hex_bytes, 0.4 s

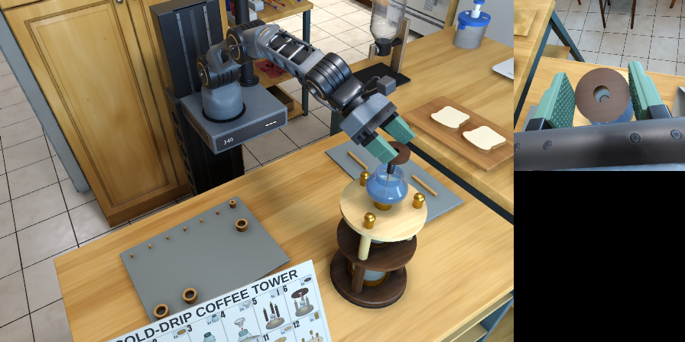R 234 523 601, 65 50 -58, -67 1 -74, 58. Base. Camera 1837, -5 69 72, 100 7 0

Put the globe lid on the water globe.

73E7F78687F27FF7E77D8800800800
